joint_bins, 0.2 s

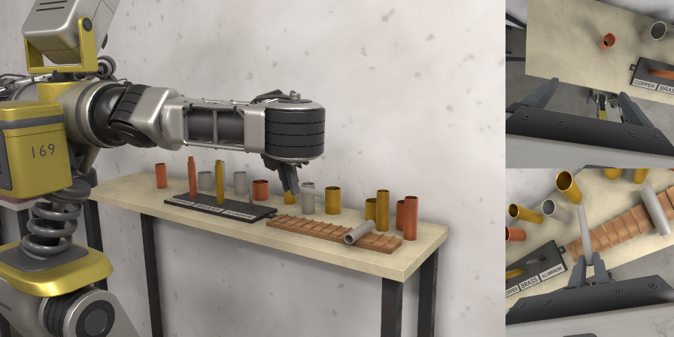R joints 49 86 -49 133 -106 73 -116, 381 -316 110, 39 5 -92, -25 -95 -16, 15. L joints 101 73 -84 120 -86 96 -134, 389 304 191, 18 0 -98, -2 -100 0, 110. Torso joints 414. Base. Camera -481 -879 393, 77 60 -22, 61 -79 -4

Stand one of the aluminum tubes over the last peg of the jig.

141 100 135 109 150 162 141 1 128 128 128 128 128 128 128 255 128 128 128 128
